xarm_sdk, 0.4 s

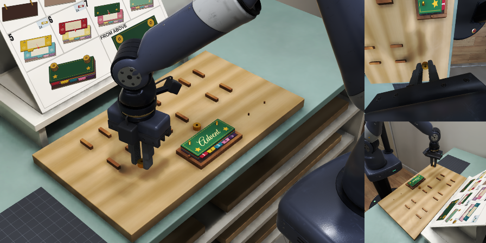R 372 331 93, 1 1 -100, -91 -41 -1, 17. Camera -330 701 843, 64 -43 -64, -57 -82 -2
arm.set_servo_cartesian([372.3, 331.4, 92.6, -179.4, 0.0, -65.6])
arm.set_gripper_position(132)

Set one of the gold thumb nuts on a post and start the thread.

arm.set_servo_cartesian([384.1, 260.5, 97.8, -179.9, -0.7, -16.3])
arm.set_gripper_position(95)
